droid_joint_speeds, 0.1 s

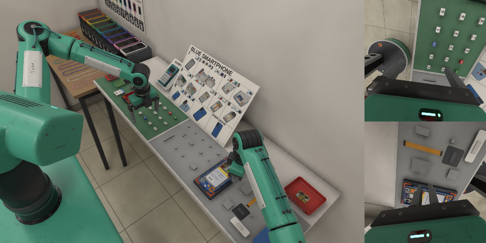R joints 72 24 -71 95 74 -102 131, 593 -68 55, 0 1 -100, -91 -42 0, 17. L joints -42 118 29 117 102 -67 -48, 486 388 86, 0 0 -100, 100 2 0, 110. Torso joints 605. Base. Camera 138 -329 839, 43 55 -71, 80 -61 1

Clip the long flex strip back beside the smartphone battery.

[0.03, 0.10, -0.04, 0.02, 0.01, 0.04, -0.76, 0.85, 0.00, 0.00, 0.00, 0.00, 0.00, 0.00, 0.00, 0.00, 0.000, 0.000, 0.000, 0.00]
